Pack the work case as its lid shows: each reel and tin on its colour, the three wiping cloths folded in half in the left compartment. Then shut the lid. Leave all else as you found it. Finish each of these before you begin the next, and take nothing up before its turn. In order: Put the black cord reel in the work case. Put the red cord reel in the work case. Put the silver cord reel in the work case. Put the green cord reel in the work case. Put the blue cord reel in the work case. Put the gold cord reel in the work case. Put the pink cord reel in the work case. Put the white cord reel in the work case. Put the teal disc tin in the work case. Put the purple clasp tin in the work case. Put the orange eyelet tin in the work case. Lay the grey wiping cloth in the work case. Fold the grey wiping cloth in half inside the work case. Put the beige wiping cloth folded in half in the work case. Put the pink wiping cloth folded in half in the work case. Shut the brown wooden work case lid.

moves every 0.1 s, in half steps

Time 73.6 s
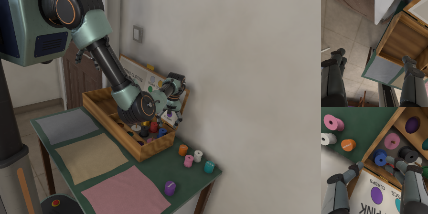C530 R532645466500600500401500513051t500466646i512533646m488533647e494583395 L404615562500600500591500458126t500575645i512426647m488426647e370582495

R564500426500496500500
R564500426500496500500
R565500424500494500500
R563504428500494500500
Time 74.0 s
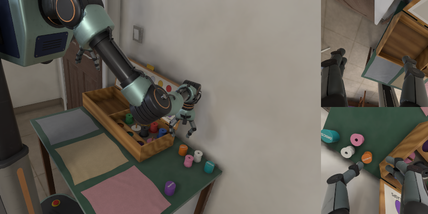C530 R546646450499600500400499509051t500466646i512533646m488533647e504571384 L404615562500600500591500458126t500575645i512426647m488426647e370582495

R559512433501494498500
R546530445
R531546463500498500500
R514556480
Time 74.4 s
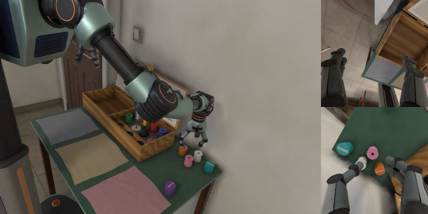C530 R557652438499600500400499506051t500466646i512533646m488533647e506568383 L404615562500600500591500458126t500575645i512426647m488426647e370582495

R505560493
R498556499
R496550499
R498536499
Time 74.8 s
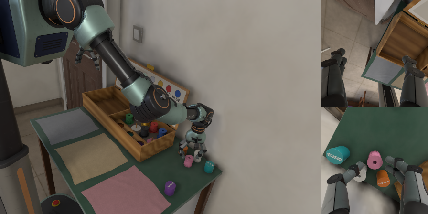C530 R558665437499600500400499506051t500466646i512533646m488533647e503575390 L404615562500600500591500458126t500575645i512426647m488426647e370582495

R498524499
hold
R496500499
hold
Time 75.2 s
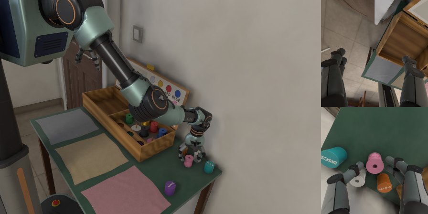C530 R558669437499600500400499506051t500466646i512533646m488533647e502576393 L404615562500600500591500458126t500575645i512426647m488426647e370582495

hold
Rt500505500i500495500m500495500
hold
Rt500505500m500495500
Rt500506500i500495500m500495500
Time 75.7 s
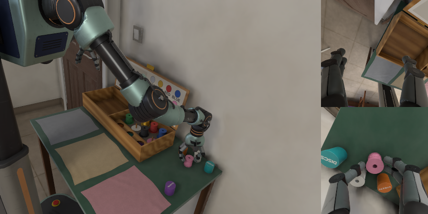C530 R558669437499600500400499506041t500470646i512529646m488529647e502576393 L404615562500600500591500458126t500575645i512426647m488426647e370582495

Rt500506500i500495500m500495500
Rt500506500m500495500
Rt500506500i500496500m500495500
Rt500501499i500495500m500500499
Rt500504498i500498499m500497499
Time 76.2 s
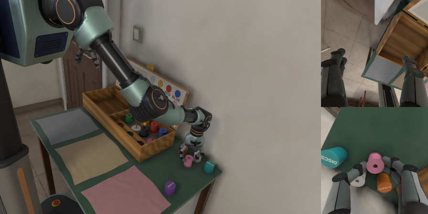C530 R558668437499600500400499506033t500475646i512525647m488525647e502576392 L404615562500600500591500458126t500575645i512426647m488426647e370582495

Rt500508497i500496499m500494498
Rt500512497i500494498m500492498
Rt500509498i500495499m500493499
hold
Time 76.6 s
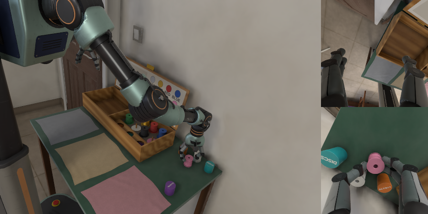C530 R558669437499600500400499506032t500476645i512525646m488525647e502576392 L404615562500600500591500458126t500575645i512426647m488426647e370582495

Ri500494499
Rm500493498
hold
hold
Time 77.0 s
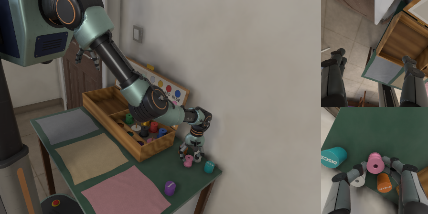C530 R558669437499600500400499506032t500476646i512524647m488525647e502576392 L404615562500600500591500458126t500575645i512426647m488426647e370582495

R499486497
R498472499
R496454499i500494498m500492498
R496438499t500509497
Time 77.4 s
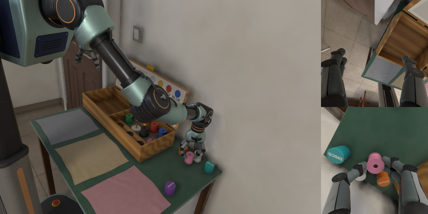C530 R558662437500600500400500506032t500476646i512524647m488525647e503574389 L404615562500600500591500458126t500575645i512426647m488426647e370582495

R496426499i500493498
R494416500t500510497m500491498
R483416506500498500500t500511497i500492498
R464422516
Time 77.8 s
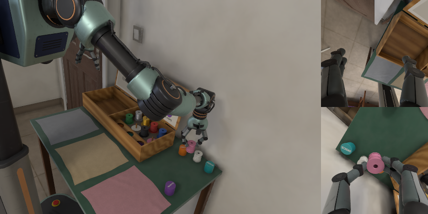C530 R556645439500600500400500505031t500476645i512524646m488525647e509563379 L404615562500600500591500458126t500575645i512426647m488426647e370582495

R438448528500492500500
R419472540500486500500
R410490545500486500500
R408496545499486502500
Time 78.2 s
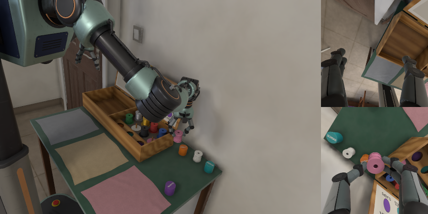C530 R539640447501600500400501496031t500476645i512524646m488525647e508562376 L404615562500600500591500458126t500575645i512426647m488426647e370582495

R408498545501486503500
R411498544502486501500
R411500544500486500500
R419502540500486500500
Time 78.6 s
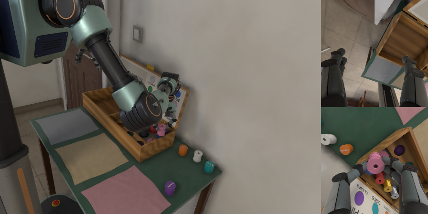C530 R520640457500600500401500485031t500476645i512524646m488525647e497576380 L404615562500600500591500458126t500575645i512426647m488426647e370582495

R439518531
R462532516
R481532506
R495524502
